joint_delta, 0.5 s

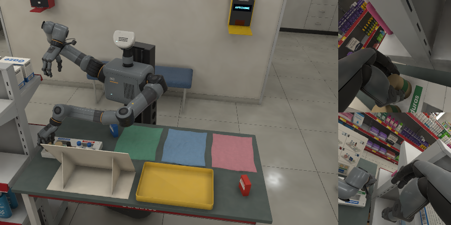R joints 116 117 -67 118 -73 95 -145, 372 -278 444, 1 -1 -100, 100 -8 1, 58, tips 17 10 124, 27 84 124, 6 84 124, -13 40 67. L joints 76 4 -75 77 40 -69 67, 549 -253 77, -2 -2 -100, -90 44 1, 29, tips 18 -22 123, 25 -68 124, 6 -68 124, -13 -41 61. Torso joints 592. Base. Camera 1549 848 1200, -78 -29 -55, -38 92 4

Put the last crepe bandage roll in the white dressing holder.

R500500500500500500500501t500500500i500500500m500500500r500500500 L500500500501500500500504t500503500i500498500m500498500r500500500 B500500500
